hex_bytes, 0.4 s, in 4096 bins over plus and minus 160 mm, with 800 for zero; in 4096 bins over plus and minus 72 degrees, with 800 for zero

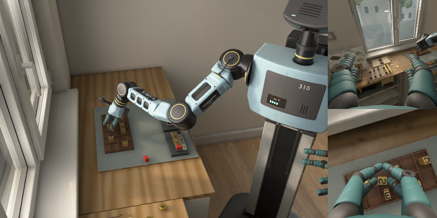R -257 962 1229, -45 89 4, 9 0 100, 0, tips 19 -5 131, 19 7 131, -19 17 131, -19 -18 131. L 408 662 639, -99 7 8, 9 15 99, 112, tips 19 66 131, 19 -66 131, -19 -66 131, -19 66 131. Base. Camera 1039, 0 58 81, 100 0 0

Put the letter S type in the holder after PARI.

3FBA4A5516E07D9AD1FFF800800800800800800800800800800800800800800800800800800000800800800800800800800800800800800800800800800
